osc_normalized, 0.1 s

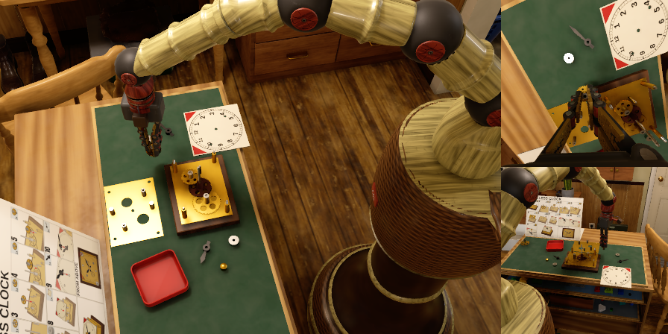R 775 -116 106, -2 1 -100, -100 8 2, 10. Base. Camera 556 718 1220, -3 -57 -82, -100 1 3

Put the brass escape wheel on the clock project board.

[0.044, -0.016, -0.077, 0.000, 0.000, 0.000, 1.00, 0.000, 0.000, 0.000]
